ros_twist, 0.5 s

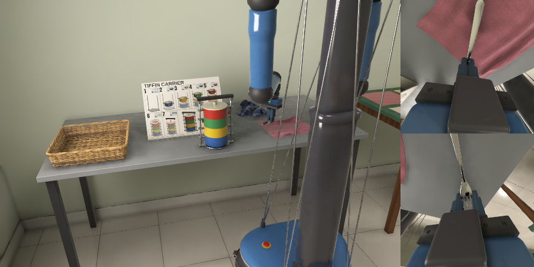R 325 -343 45, -1 1 -100, 53 -85 -1, 24. L 365 31 57, 0 0 -100, -83 -56 0, 6. Base. Camera -1108 702 715, 89 -17 -42, -21 -98 -4

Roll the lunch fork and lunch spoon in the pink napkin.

right_twist: {linear: {x: 0.020, y: 0.001, z: 0.007}, angular: {x: 0.00, y: -0.01, z: 0.36}}
right_gripper: {position: 0.000}
left_twist: {linear: {x: 0.013, y: -0.076, z: 0.000}, angular: {x: -0.01, y: 0.00, z: -0.66}}
left_gripper: {position: 0.000}
cmd_vel: {linear: {x: 0.000, y: 0.000}, angular: {z: 0.000}}
